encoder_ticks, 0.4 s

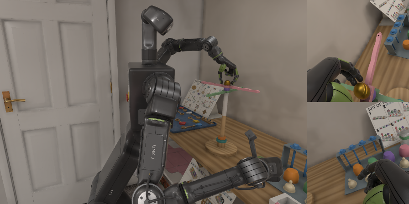R joints -17 29 23 120 81 -57 23, 398 -254 971, 19 85 -49, 98 -19 4, 47, tips 15 4 125, 16 89 126, 6 43 74, -10 40 66, -21 39 60. L joints 133 50 -110 115 93 -65 48, 458 159 1199, 0 0 -100, -95 31 0, 38, tips 15 -20 124, 24 -73 125, 6 -73 125, -10 -41 66, -22 -40 60. Torso joints 474. Base. Camera -79 -857 1383, 13 95 -27, 99 -14 0
1852,2382,2309,3416,2969,1397,2313,47,15,4,125,16,89,126,6,43,74,-10,40,66,-21,39,60,3564,2617,792,3357,3109,1305,2597,38,15,-20,124,24,-73,125,6,-73,125,-10,-41,66,-22,-40,60,474,0,0,2048

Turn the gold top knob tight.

1852,2382,2309,3415,2969,1397,2312,47,16,4,125,15,89,126,6,43,74,-10,40,65,-21,39,60,3619,2442,733,3335,3074,1082,3167,38,15,-20,124,24,-73,125,6,-74,125,-10,-41,66,-21,-40,60,474,0,0,2048
